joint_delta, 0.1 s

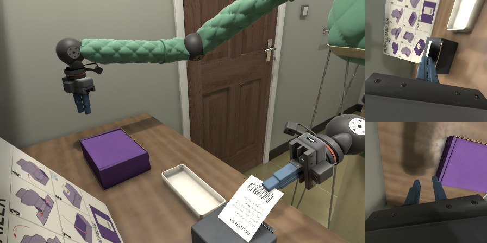R joints 42 42 -34 77 52 -96 -24, 872 -497 157, 3 0 -100, -62 78 -2, 29. L joints -15 23 -37 131 -45 -54 151, 526 92 129, 94 -1 -33, -33 -9 -94, 0. Torso joints 880. Base. Camera 804 375 451, -31 -85 -42, -93 36 -6

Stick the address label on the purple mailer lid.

R501499499496500501498500 L545449466496504452454499 B500500500
